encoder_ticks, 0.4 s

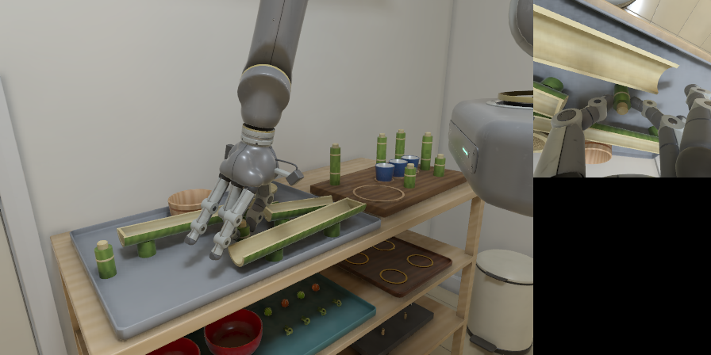R joints 18 36 7 129 -32 4 -57, 512 -82 61, 22 -1 -98, 28 96 5, 24, tips 0 -25 175, 30 108 170, 0 22 178, -30 109 170. Torso joints 844. Base. Camera 240 514 355, 33 -90 -29, -94 -33 -4
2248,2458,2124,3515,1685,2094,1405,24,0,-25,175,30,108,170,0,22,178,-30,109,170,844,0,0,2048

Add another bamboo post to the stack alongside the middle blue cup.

2340,2375,2227,3528,1680,2193,1350,9,0,-15,172,30,97,175,0,6,172,-30,108,170,844,0,0,2048
